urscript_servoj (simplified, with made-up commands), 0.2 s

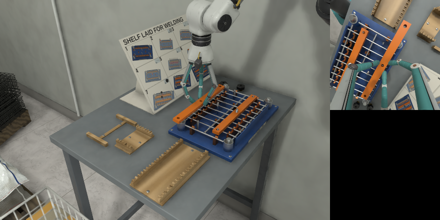R joints 38 124 -79 135 85 -47 72, 190 -573 97, 1 0 -100, 56 -83 1, 29, tips 0 -25 203, 18 7 199, -17 7 198. Torso joints 435. Base. Camera 522 266 640, -20 -81 -55, -96 26 -3
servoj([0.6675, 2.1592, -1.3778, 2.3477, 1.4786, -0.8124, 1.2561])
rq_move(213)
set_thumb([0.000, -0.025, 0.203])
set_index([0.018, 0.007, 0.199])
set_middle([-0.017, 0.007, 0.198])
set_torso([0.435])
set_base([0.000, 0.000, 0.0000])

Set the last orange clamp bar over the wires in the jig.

servoj([0.6821, 2.2675, -1.5220, 2.3747, 1.4718, -0.7130, 1.1255])
rq_move(234)
set_thumb([0.000, -0.012, 0.200])
set_index([0.016, -0.002, 0.197])
set_middle([-0.014, -0.001, 0.197])
set_base([0.000, 0.000, 0.0002])
